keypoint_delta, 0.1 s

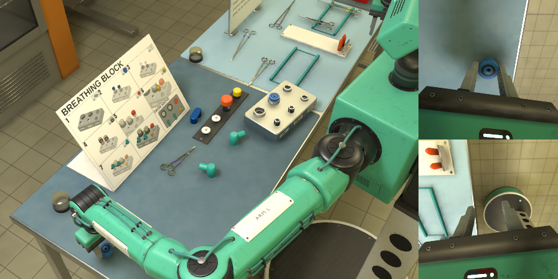R 602 976 1374, 0 100 0, 92 0 -39, 49. L -282 1130 617, 1 100 -1, -66 0 -75, 35. Base. Camera 1158, 0 75 67, 100 0 0

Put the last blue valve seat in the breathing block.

R500500500 L502496501504500507491500492 B500500500
